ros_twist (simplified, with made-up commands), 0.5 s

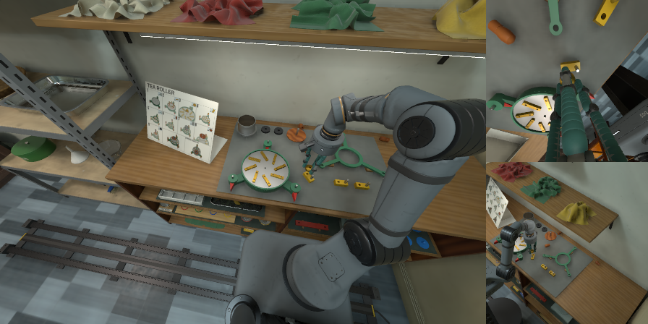R 461 -35 90, 0 -1 -100, -34 -94 0, 33. Base. Camera 12 182 675, 58 11 -81, 18 -98 0

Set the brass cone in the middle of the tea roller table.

twist: {linear: {x: -0.011, y: 0.233, z: 0.003}, angular: {x: 0.00, y: 0.00, z: 0.00}}
gripper: {position: 0.023}
cmd_vel: {linear: {x: 0.000, y: 0.000}, angular: {z: 0.000}}
